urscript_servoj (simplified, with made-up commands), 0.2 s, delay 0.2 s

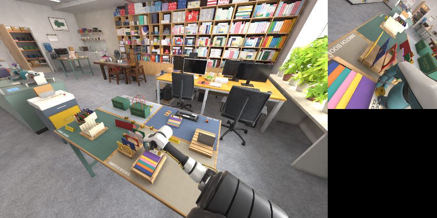R joints 3 33 107 37 -67 -4, 470 -349 77, 6 2 -100, 97 24 6, 12, tips 7 32 123, 24 56 125, 6 61 125, -10 42 56, -22 41 51. Torso joints 428. Base. Head -46 32. Camera 54 -69 712, 59 -60 -54, -72 -70 0
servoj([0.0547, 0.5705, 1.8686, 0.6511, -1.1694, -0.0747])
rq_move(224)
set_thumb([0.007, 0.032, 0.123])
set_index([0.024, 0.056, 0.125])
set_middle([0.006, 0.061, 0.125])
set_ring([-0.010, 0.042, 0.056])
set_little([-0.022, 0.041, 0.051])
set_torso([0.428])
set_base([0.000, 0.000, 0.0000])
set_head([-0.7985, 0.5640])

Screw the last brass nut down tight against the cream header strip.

servoj([0.0511, 0.5397, 1.8773, 0.5657, -1.1752, 0.0044])
rq_move(255)
set_thumb([0.022, 0.056, 0.115])
set_index([0.021, 0.046, 0.121])
set_middle([0.006, 0.048, 0.119])
set_ring([-0.010, 0.044, 0.055])
set_little([-0.022, 0.042, 0.051])
set_base([0.000, 0.000, 0.0003])
set_head([-0.7959, 0.5642])
